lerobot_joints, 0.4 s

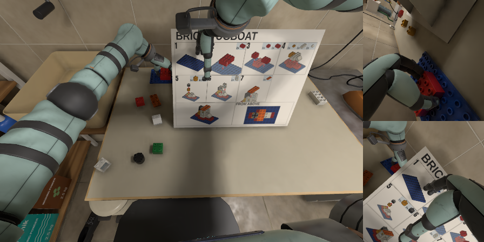R joints 114 64 -71 124 -133 108 -128, 439 -97 1131, 0 0 -100, 100 0 0, 81, tips 13 -10 103, 18 89 104, 3 90 105. L joints 84 15 -38 31 108 -82 -55, 663 4 921, 25 -3 -97, 8 100 -1, 41, tips 12 -13 104, 16 -67 105, 3 -68 105. Torso joints 226. Base. Camera 141 -9 1337, 54 -7 -84, -11 -99 2
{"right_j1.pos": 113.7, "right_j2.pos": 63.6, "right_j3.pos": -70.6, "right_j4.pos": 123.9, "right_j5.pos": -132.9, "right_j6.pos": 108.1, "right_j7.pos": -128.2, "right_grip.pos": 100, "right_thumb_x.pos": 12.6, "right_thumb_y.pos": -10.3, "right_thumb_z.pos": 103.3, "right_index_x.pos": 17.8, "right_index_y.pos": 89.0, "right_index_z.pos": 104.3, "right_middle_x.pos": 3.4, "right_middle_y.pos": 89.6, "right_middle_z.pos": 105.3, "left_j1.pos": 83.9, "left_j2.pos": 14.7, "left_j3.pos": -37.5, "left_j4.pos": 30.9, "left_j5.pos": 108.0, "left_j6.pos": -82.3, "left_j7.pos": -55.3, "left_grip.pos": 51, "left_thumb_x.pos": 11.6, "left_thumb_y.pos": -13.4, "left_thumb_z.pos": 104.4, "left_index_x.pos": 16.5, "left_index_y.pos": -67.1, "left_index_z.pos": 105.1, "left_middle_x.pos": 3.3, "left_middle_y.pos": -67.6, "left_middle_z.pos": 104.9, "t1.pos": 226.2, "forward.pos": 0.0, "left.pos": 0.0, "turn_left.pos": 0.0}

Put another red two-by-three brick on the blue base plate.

{"right_j1.pos": 114.0, "right_j2.pos": 63.8, "right_j3.pos": -70.5, "right_j4.pos": 124.2, "right_j5.pos": -132.8, "right_j6.pos": 108.3, "right_j7.pos": -128.2, "right_grip.pos": 100, "right_thumb_x.pos": 12.6, "right_thumb_y.pos": -10.3, "right_thumb_z.pos": 103.3, "right_index_x.pos": 17.8, "right_index_y.pos": 89.0, "right_index_z.pos": 104.3, "right_middle_x.pos": 3.4, "right_middle_y.pos": 89.6, "right_middle_z.pos": 105.3, "left_j1.pos": 82.8, "left_j2.pos": 15.9, "left_j3.pos": -37.7, "left_j4.pos": 34.8, "left_j5.pos": 107.6, "left_j6.pos": -82.7, "left_j7.pos": -52.8, "left_grip.pos": 55, "left_thumb_x.pos": 11.6, "left_thumb_y.pos": -12.2, "left_thumb_z.pos": 104.4, "left_index_x.pos": 16.5, "left_index_y.pos": -68.3, "left_index_z.pos": 105.2, "left_middle_x.pos": 3.1, "left_middle_y.pos": -70.2, "left_middle_z.pos": 105.1, "t1.pos": 225.7, "forward.pos": 0.0, "left.pos": 0.0, "turn_left.pos": 0.0}
